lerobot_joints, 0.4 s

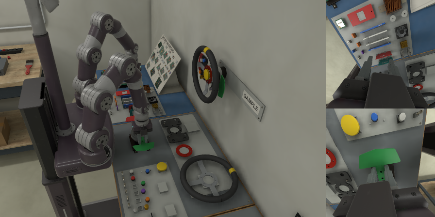R joints -36 18 31 117 -1 14 127, 295 -16 958, 0 0 -100, -100 1 0, 23. L joints 37 17 10 117 0 36 23, 333 393 1062, 1 0 -100, 87 -50 1, 46. Torso joints 783. Base. Camera 93 -1014 1951, 23 76 -61, 96 -28 2
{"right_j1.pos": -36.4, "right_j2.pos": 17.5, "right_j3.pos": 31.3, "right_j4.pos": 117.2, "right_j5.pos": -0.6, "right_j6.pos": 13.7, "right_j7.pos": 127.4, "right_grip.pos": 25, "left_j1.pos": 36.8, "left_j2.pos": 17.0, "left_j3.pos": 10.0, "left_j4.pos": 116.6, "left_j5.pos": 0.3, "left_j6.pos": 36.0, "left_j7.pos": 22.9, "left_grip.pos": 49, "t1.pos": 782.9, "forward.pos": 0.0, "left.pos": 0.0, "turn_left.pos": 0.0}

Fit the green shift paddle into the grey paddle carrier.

{"right_j1.pos": -36.3, "right_j2.pos": 18.2, "right_j3.pos": 32.0, "right_j4.pos": 117.1, "right_j5.pos": -0.6, "right_j6.pos": 12.5, "right_j7.pos": 127.4, "right_grip.pos": 0, "left_j1.pos": 36.8, "left_j2.pos": 16.9, "left_j3.pos": 10.0, "left_j4.pos": 116.6, "left_j5.pos": 0.3, "left_j6.pos": 36.0, "left_j7.pos": 22.9, "left_grip.pos": 49, "t1.pos": 782.9, "forward.pos": 0.1, "left.pos": 0.0, "turn_left.pos": 0.0}
